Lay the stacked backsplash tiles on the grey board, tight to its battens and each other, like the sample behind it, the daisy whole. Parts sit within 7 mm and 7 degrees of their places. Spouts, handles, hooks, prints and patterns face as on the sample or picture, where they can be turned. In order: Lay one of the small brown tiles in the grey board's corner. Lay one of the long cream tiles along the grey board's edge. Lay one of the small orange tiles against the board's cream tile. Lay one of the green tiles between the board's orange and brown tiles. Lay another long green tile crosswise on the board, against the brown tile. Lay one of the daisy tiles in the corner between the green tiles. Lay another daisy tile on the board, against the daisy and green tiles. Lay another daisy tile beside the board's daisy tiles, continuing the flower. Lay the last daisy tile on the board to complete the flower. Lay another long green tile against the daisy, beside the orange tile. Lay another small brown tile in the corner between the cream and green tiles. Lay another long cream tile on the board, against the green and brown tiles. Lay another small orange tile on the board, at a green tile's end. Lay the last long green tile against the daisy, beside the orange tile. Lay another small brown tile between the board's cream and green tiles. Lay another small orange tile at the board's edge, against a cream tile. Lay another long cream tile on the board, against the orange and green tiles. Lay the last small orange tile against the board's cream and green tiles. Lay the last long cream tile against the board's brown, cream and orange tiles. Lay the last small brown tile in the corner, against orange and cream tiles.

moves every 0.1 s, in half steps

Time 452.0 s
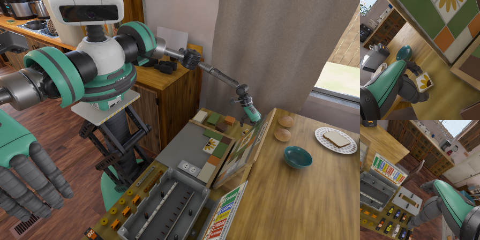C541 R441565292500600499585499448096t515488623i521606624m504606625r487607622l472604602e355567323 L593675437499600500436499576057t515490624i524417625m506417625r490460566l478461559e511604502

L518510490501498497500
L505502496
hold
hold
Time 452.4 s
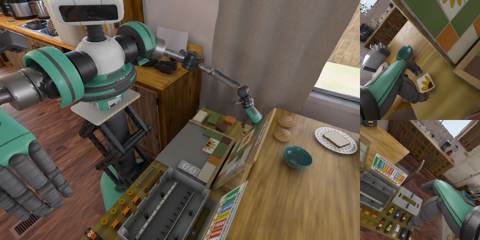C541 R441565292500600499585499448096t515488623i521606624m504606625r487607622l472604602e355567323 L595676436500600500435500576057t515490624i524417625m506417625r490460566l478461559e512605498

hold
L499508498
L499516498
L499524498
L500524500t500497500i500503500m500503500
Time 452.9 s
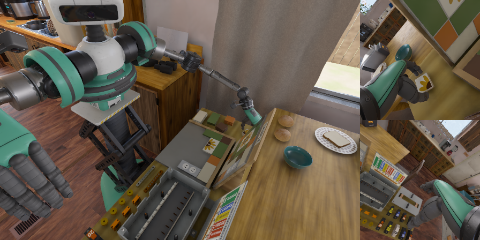C541 R441565292500600499585499447096t515488623i521606624m504606625r487607622l472604602e355567323 L595679436500600500435500576057t515490624i524417625m506417625r490460566l478461559e512606497

L497518499t500495500i500505500m500505500
L500510500
Lt500495500i500505500m500505500
Lt500501500i500505500m500500501
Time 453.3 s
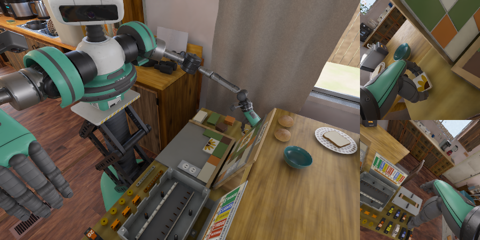C541 R441565292500600499585499448096t515488623i521606624m504606625r487607622l472604602e355567323 L594682436500600500435500576050t515486624i524422625m506421625r490460566l478461559e512607496

Lt500497500i500501500m500501500
Lt501491499i500503500m500503499r500499498l501500498
L498498501t501488499m500504499r500500497
L496484500500496500500t501487498i499506499m500506498l501500497
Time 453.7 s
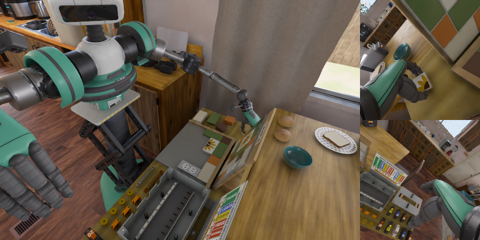C541 R441565292500600499585499448096t515488623i521606624m504606625r487607622l472604602e355567323 L594682436500600500435500576048t515485624i524422626m506422625r490460564l479461558e512607496

L487470501500492500500t501487499i499507499m500507499r500500497
L467466499500478500500t501487498i499508499m500508498r500500497l501500498
L445470497500464500500l500500498
L429478495500454500500r500500497l500500498
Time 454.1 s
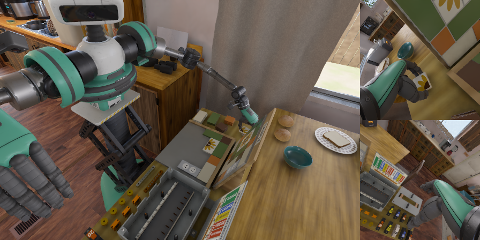C541 R441565292500600499585499448096t515488623i521606624m504606625r487607622l472604602e355567323 L588676435500600501425500566047t515485624i523423625m506423625r490460561l479460555e510603506

L419486493498446501500
L412494492498442501500t500486498r500499497l500499498
L408498489500436500500
L407498485500430500500
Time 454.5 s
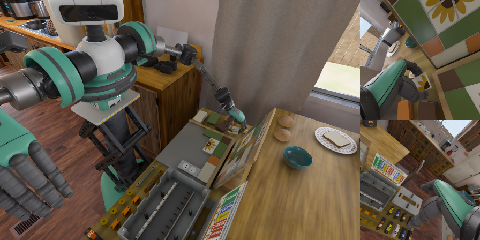C541 R441565292500600499585499448096t515488623i521606624m504606625r487607622l472604602e355567323 L570674434500600500405500531047t515485624i523423625m506423625r490460558l478460553e507603515

L406498479500428500500r500499498l500499498
L410498477500426500500e503536455
L417500472500426500500e505540439
L421500468502426499500m500506499r499499499
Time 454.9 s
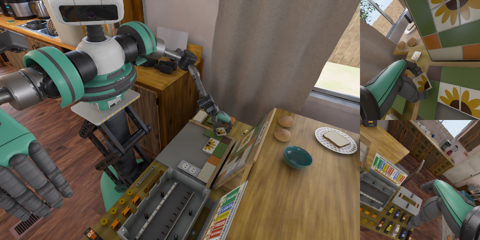C541 R441565292500600499585499448096t515488623i521606624m504606625r487607622l472604602e355567323 L552674430501600499402501480047t515485624i523423625m506423625r490459556l478459551e506610508

L421502468503426501500
L421500468501426502500
L427504470501430502500e487542419
L430508469502436504500e515494422
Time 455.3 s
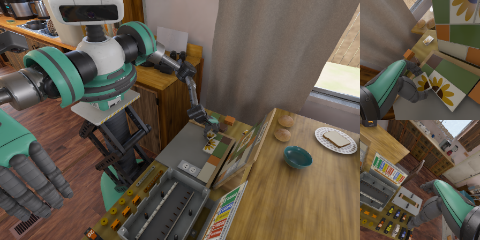C541 R441565292500600499585499448096t515488623i521606624m504606625r487607622l472604602e355567323 L537674424501600499425501434047t515485624i523423625m506422625r490458556l478459551e505620492

L444510476502448504500e531460435
L464510487501462502500e525462452
L478512494501478502500e510482472
hold
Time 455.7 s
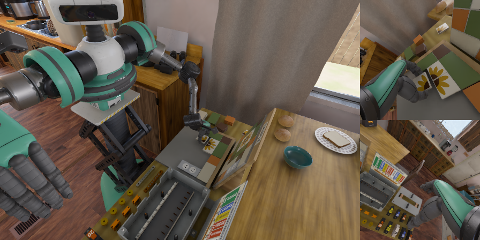C541 R441565292500600499585499448096t515488623i521606624m504606625r487607622l472604602e355567323 L528677420501600500446500416047t515485624i523423626m506422625r490458556l478459551e509614482

L497500499
hold
hold
L504504498498498501500
L507510497496496502500
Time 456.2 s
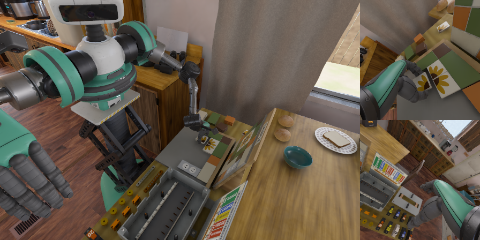C541 R441565292500600499585499448096t515488623i521606624m504606625r487607622l472604602e355567323 L528677420500600499447500415047t515485624i523423625m506422625r490458556l478459551e509614481

L506514498496498502500
L502516499t501490499i500505499m500505499r500499500
L504512498t500496500i500502500m500502500
L507506495t500501500i500499500m500499500r500501500
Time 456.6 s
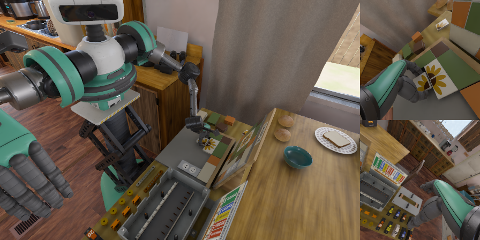C541 R441565292500600499585499448096t515488623i521606624m504606625r487607622l472604602e355567323 L529680419500600498448498415048t515485624i524423625m507422625r490458556l478459551e509615481

Lt500501500i500499500r500501500
Lt500502500i500498500m500498500
L500500500499500498500t500502500i500497500m500497500
L500498500501500497500i500498500
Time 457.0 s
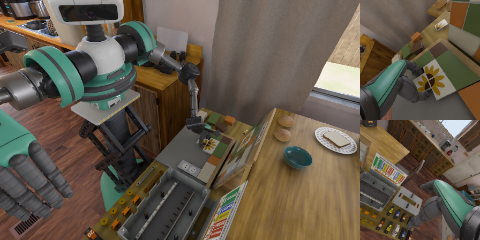C541 R441565292500600499585499448096t515488623i521606624m504606625r487607622l472604602e355567323 L530680419500600498448498415052t514487625i524420626m507420625r490459556l478459551e509615480

L494494496513502495500m500499500r500501502l500501501e504494474
L491490493524502490500r500500504l500501503e516466445
L496490495525502487500t501500500r500501503e519452442
L507490506519500488500r500501506l501501506e516456461
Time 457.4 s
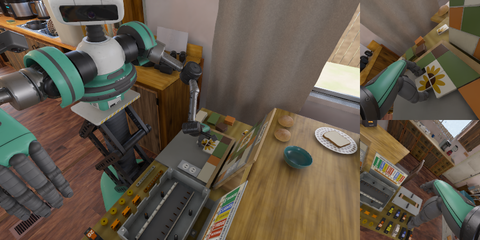C541 R441565292500600499585499447096t515488623i521606624m504606625r487607622l472604602e355567323 L529679418506599510447512416054t514488625i524419626m507419625r490459559l478460553e511610472

L512496519510500493500r500501505e511476489
L517498525
L516498522r500500502l500500502
L511500515r500500502
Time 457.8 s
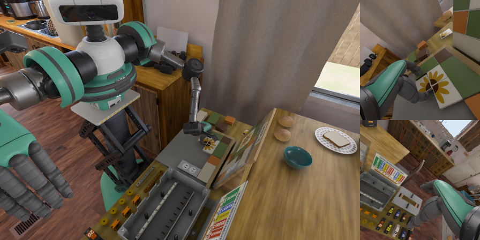C541 R441565292500600499585499448096t515488623i521606624m504606625r487607622l472604602e355567323 L532678423509598515448518417054t515488625i524419626m507419625r490460564l478461558e513606473

hold
hold
Lt500499500
hold
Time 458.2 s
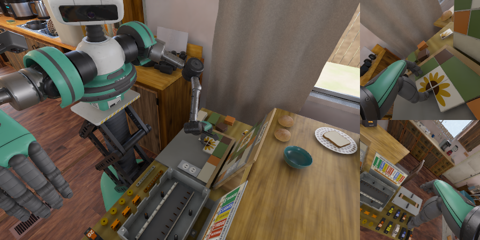C541 R441565292500600499585499448096t515488623i521606624m504606625r487607622l472604602e355567323 L532679423509598515448518417054t515488625i524419626m507419625r490460566l478460559e513606474

hold
L496498495
L492496491
L493488490
L500480496500502500500e506484498
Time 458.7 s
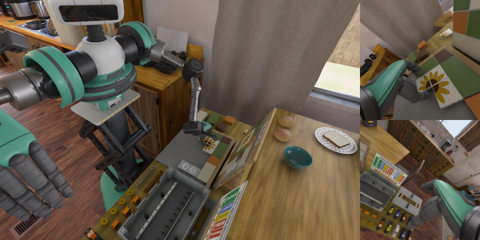C541 R441565292500600499585499448096t515488623i521606624m504606625r487607622l472604602e355567323 L531678422509598515448518417054t515488625i524419626m507419625r490460566l478460559e513606472

L516480502500514500500e511476511
L532486508498528501500t500502500i500498500m500498500e514474529
L554492514497544503500e518468549
L571494518496558506500e517460567
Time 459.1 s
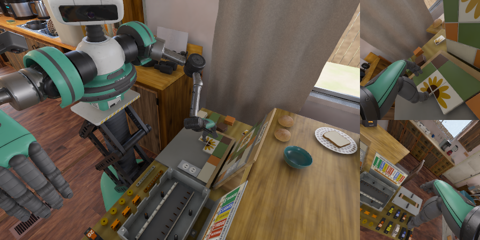C541 R441565292500600499585499448096t515488623i521606624m504606625r487607622l472604602e355567323 L538675423511599512433516428056t515489625i524418626m507418625r490460566l478460559e516601478

L578496521496566506500e513458577
L578498521496568506500e507460579
L580500520496568506500e500464578
L582498520496568506500e495468576
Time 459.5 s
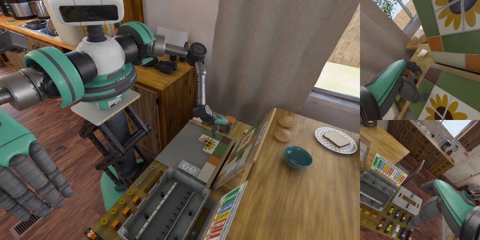C541 R441565292500600499585499448096t515488623i521606624m504606625r487607622l472604602e355567323 L554674427510599505407511466057t515489625i524418626m507417625r490460566l478460559e517593493

L582498520498566505500e490474569
L581502522499566507500e490478559
L582500520499568507500e491478545
L580500520500568506500
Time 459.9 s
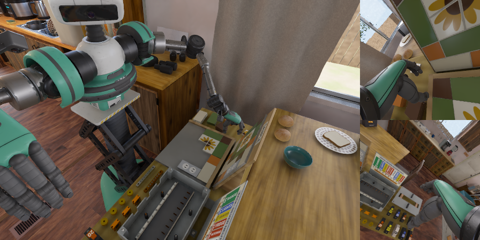C541 R441565292500600499585499448096t515488623i521606624m504606625r487607622l472604602e355567323 L570675431506600500401506513057t515489625i524418626m507417625r490460566l478460559e515587505

L575500518500562506500
L570504516500556506500
L562504513500550504500
L550504511501542502500
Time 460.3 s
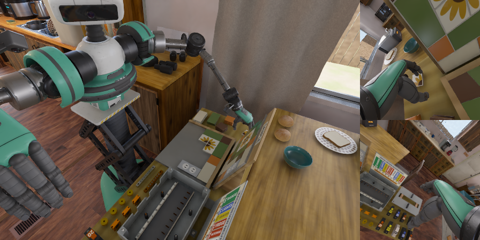C541 R441565292500600499585499447096t515488623i521606624m504606625r487607622l472604602e355567323 L584675434501600499415501552057t515489625i524418626m507417625r490460566l478460559e516585504

L543504510501534502500
L540506507501532502500
L535510505501528502500
L524516505501522502500
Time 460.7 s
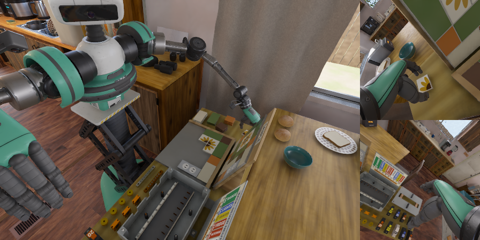C541 R441565292500600499585499448096t515488623i521606624m504606625r487607622l472604602e355567323 L593677436500600500428500570057t515489625i524418626m507417625r490460566l478460559e517590498

L512516503500514500500
hold
hold
hold
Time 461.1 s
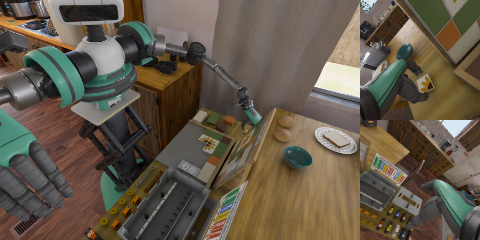C541 R441565292500600499585499448096t515488623i521606624m504606625r487607622l472604602e355567323 L595679436500600500433500574057t515489625i524418626m507417625r490460566l478460559e516594496

hold
L501500502
hold
hold
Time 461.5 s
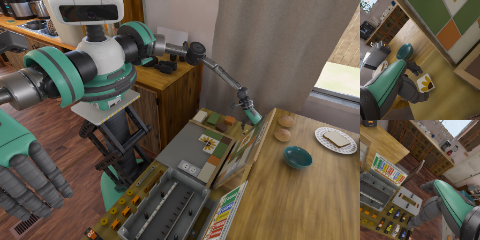C541 R441565292500600499585499448096t515488623i521606624m504606625r487607622l472604602e355567323 L595679436500600500433500574057t515489625i524418626m507417625r490460566l478460559e516594496

L498508501
L500518500
L500522500
L499520498t500497500i500503500m500503500
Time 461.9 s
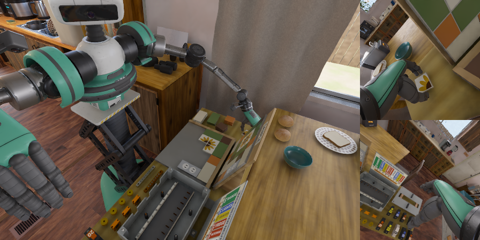C541 R441565292500600499585499448096t515488623i521606624m504606625r487607622l472604602e355567323 L595682436500600500433500574057t515489625i524418626m507417625r490460566l478460559e516596495

L500516500t500495500i500505500m500505500
L500508500i500505500m500505500
Lt500495500i500505500m500505500
Lt500501500i500505500m500505500
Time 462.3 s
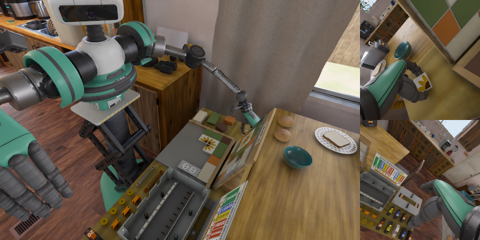C541 R441565292500600499585499447096t515488623i521606624m504606625r487607622l472604602e355567323 L595683436500600500433501574049t515486625i524422626m507422626r490460566l478460559e516598494

Lt500498500i500501500m500501500
Lt500492499i500502499m500502499r500499499l501500499
Lt501486498i499504499m500504499r500500497l501500497
L498488501t501486498i499505499m500505499
L494472500t501486498i499507499m499507498r500500497
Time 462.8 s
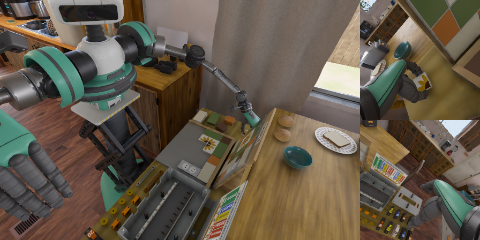C541 R441565292500600499585499448096t515488623i521606624m504606625r487607622l472604602e355567323 L594683436500600500433500574047t515484624i524422625m507422625r490460563l479460557e516597495

L475454502500506500500i499508499m499508498r500500497l501499498
L447452507500514500500l501499498
L420464512500522500500m500507499r500500497l500499498
L403480511501526502500
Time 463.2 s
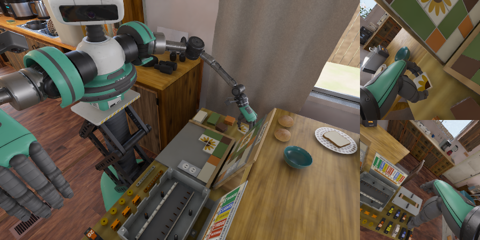C541 R441565292500600499585499448096t515488623i521606624m504606625r487607622l472604602e355567323 L585675438501600500439500580047t515484624i523422625m506422625r490460560l479459554e514589507

L393492504501532502500r500499497l500500498
L391498494499538503500e478484551
L392500481499544503500t500487498r500499498l500499498
L393498467501548502500
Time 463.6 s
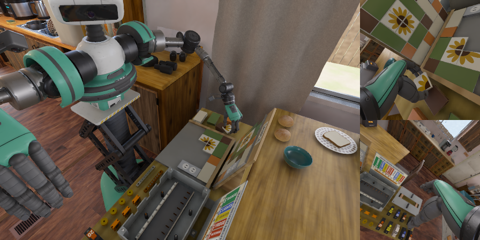C541 R441565292500600499585499448096t515488623i521606624m504606625r487607622l472604602e355567323 L563674437501600500462500592047t515484624i523422625m506422625r490459558l479459552e510586518

L395500457501552502500
L400498449498556501500r500499499l500500499
L401500446499556503500
L403500445501556502500
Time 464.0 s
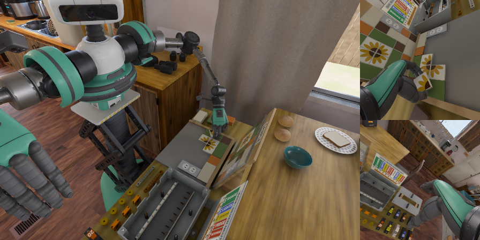C541 R441565292500600499585499448096t515488623i521606624m504606625r487607622l472604602e355567323 L542674427501600500499500600047t515484624i523423625m506422625r490458557l478458551e510588517

L404500447501556502500r499499499e516510465
L404500447498556501500e518508460
L409502449498552501500
L418506454501548502500
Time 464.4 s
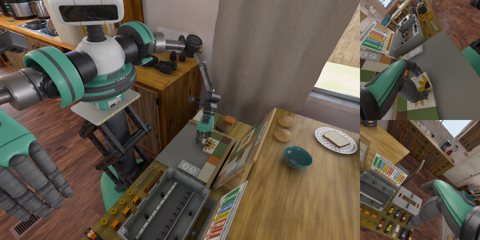C541 R441565292500600499585499447096t515488623i521606624m504606625r487607622l472604602e355567323 L523674416501600500538500593047t515484624i523423625m506422625r490458556l478458551e513590510

L441508468501534502500
L464510481500520500500
L483506492500510500500
hold
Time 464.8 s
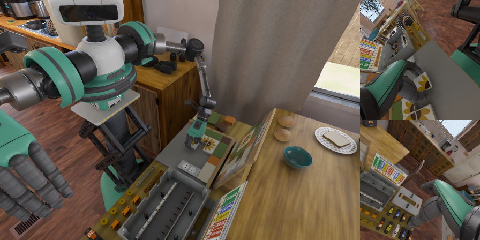C541 R441565292500600499585499448096t515488623i521606624m504606625r487607622l472604602e355567323 L514676411501600500553499585047t515484624i523423625m506422625r490458556l478458551e515592504

hold
hold
hold
L500504500
L497510499501500502500
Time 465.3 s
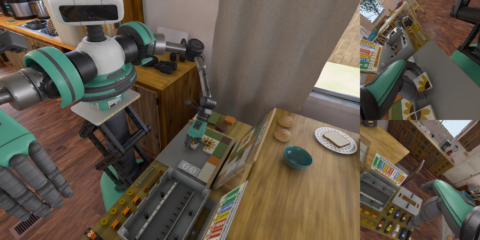C541 R441565292500600499585499448096t515488623i521606624m504606625r487607622l472604602e355567323 L514676411500600500554500584047t515484624i523423625m506422625r490458556l478458551e515593504

L497514499
L497516499t500490499i500505500m500505499
L500512500t500497500i500502500m500502500
L500508500t500501500i500499500m500499500
